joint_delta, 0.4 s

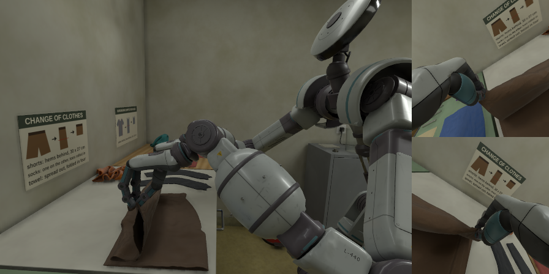R joints 62 34 -44 111 13 -77 49, 791 -122 969, 30 1 -95, 95 0 30, 0, tips 22 42 153, 29 61 154, 5 58 153. L joints 45 41 -14 120 24 -75 31, 739 301 1024, 33 0 -94, -94 0 -33, 0, tips 22 -48 153, 30 -59 154, 8 -64 155. Torso joints 488. Base. Camera 531 865 1291, 5 -99 -16, -100 -5 2

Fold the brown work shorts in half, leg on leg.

R438523485546397551554500t504535485i499475488m502491495 L367508539561423597531501t505466485i499521489m500512493 B500500500
